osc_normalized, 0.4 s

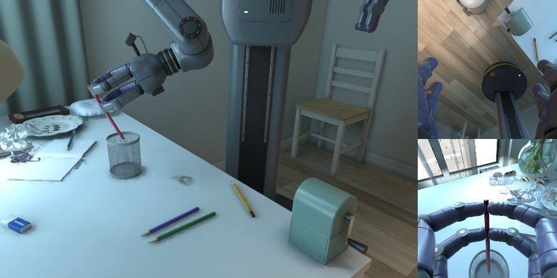R 522 -391 200, 27 -87 -42, -95 -30 1, 1, tips 22 -11 155, 22 10 156, -22 10 155, -22 -11 156. L 620 240 382, 0 0 -100, 0 -100 0, 151, tips 22 88 176, 22 -88 176, -22 -88 176, -22 88 176. Camera 1217 -35 402, -92 -11 -38, -13 99 1

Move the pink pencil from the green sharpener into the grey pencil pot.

[-0.025, 0.073, -0.331, 0.009, -0.003, -0.003, 1.00, 0.000, 0.000, 0.000, 0.000, 0.000, 0.000, 0.000, 0.000, 0.000, 0.000, 0.000, 0.000, 0.000, 0.000, 0.000, 0.000, 0.000, 0.000, -1.00, 0.000, 0.000, 0.000, 0.000, 0.000, 0.000, 0.000, 0.000, 0.000, 0.000, 0.000, 0.000]
